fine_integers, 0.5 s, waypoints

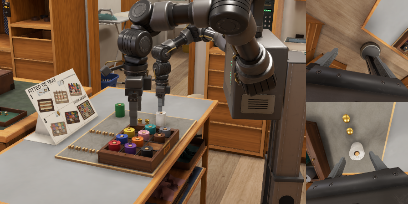R 415 -489 114, 0 0 -100, -10 -100 0, 72. L 449 473 444, 0 0 -100, 0 -100 0, 110. Base. Camera 328 1629 894, 6 -94 -34, -100 -6 0
41461,-48945,11448,-31378,1526,-63,7199,44911,47311,44439,31410,5,-9,11000,0,0,0

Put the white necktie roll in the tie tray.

41487,-48929,7321,-31382,1520,-11,7199,44905,47309,44447,31412,4,-3,11000,-2,-1,3
